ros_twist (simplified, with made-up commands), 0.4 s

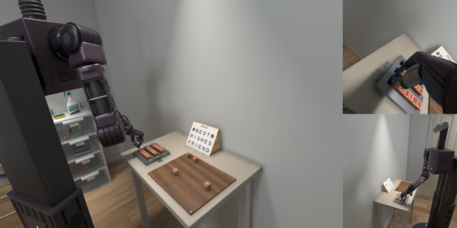R 344 -83 52, 0 0 -100, 92 -39 0, 3, tips 13 28 104, 13 50 105, 6 37 54, -8 35 49, -18 34 44. Base. Camera -355 -658 491, 85 42 -30, 41 -91 -11

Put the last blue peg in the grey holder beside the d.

twist: {linear: {x: 0.000, y: -0.002, z: -0.003}, angular: {x: 0.00, y: 0.00, z: 0.00}}
gripper: {position: 0.000}
thumb: {thumb_x: 0.004, thumb_y: 0.001, thumb_z: 0.000}
index: {index_x: 0.000, index_y: 0.000, index_z: 0.000}
middle: {middle_x: 0.000, middle_y: 0.000, middle_z: 0.000}
ring: {ring_x: 0.000, ring_y: 0.000, ring_z: 0.000}
little: {little_x: 0.000, little_y: 0.000, little_z: 0.000}
cmd_vel: {linear: {x: 0.000, y: 0.000}, angular: {z: 0.000}}
